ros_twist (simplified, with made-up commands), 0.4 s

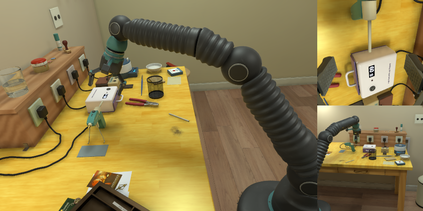R 727 223 137, 31 29 -91, 71 56 42, 96. Camera 95 628 489, 58 -63 -52, -77 -63 -8

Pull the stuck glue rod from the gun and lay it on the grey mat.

twist: {linear: {x: 0.000, y: 0.007, z: -0.008}, angular: {x: 0.00, y: 0.00, z: -0.02}}
gripper: {position: 0.056}
